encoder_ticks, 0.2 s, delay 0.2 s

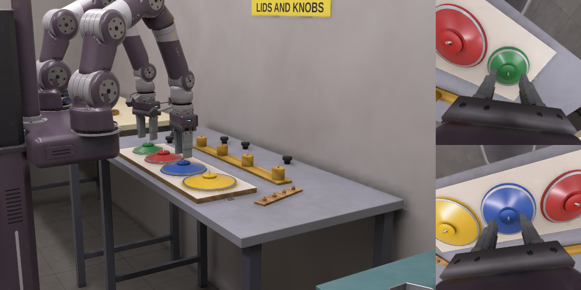R joints -19 15 38 103 0 24 24, 375 -79 73, 1 0 -100, 8 100 0, 49. L joints 2 15 36 106 0 22 16, 384 199 72, 1 0 -100, -31 95 0, 49. Torso joints 623. Base. Camera -443 -1598 512, 51 83 -24, 85 -53 -1
1829,2214,2480,3221,2046,2319,2319,49,2070,2214,2462,3259,2051,2299,2230,49,623,0,0,2048

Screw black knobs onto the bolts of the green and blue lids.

1830,2199,2469,3226,2046,2342,2318,49,2068,2199,2451,3264,2050,2322,2232,49,623,0,0,2048
